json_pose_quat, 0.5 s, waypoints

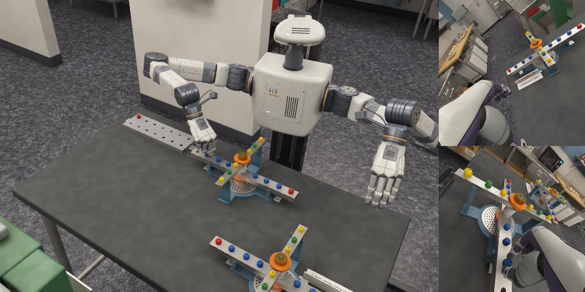R 459 -176 78, 1 1 -100, 51 86 1, 6, tips 16 31 125, 16 59 126, 7 45 65, -10 42 58, -22 41 52. L 557 383 212, 0 0 -100, -100 0 0, 96, tips 15 12 123, 21 -106 124, 4 -106 125, -13 -107 122, -28 -104 102. Base. Camera 1465 308 971, -73 -32 -61, -41 91 2
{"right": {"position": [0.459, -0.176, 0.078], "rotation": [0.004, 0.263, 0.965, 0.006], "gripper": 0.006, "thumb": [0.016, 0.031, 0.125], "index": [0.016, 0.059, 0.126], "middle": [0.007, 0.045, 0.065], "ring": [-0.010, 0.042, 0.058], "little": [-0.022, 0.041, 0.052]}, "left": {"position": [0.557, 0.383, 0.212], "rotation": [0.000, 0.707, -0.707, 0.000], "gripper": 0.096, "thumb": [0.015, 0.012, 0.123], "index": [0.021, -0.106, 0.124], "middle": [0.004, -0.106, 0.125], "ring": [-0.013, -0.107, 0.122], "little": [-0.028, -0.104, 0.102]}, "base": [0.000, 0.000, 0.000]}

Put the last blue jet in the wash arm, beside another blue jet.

{"right": {"position": [0.458, -0.176, 0.074], "rotation": [0.006, 0.259, 0.966, 0.009], "gripper": 0.000, "thumb": [0.015, 0.038, 0.123], "index": [0.018, 0.050, 0.124]}, "left": {"rotation": [-0.001, 0.707, -0.707, -0.001]}, "base": [0.000, 0.000, 0.001]}
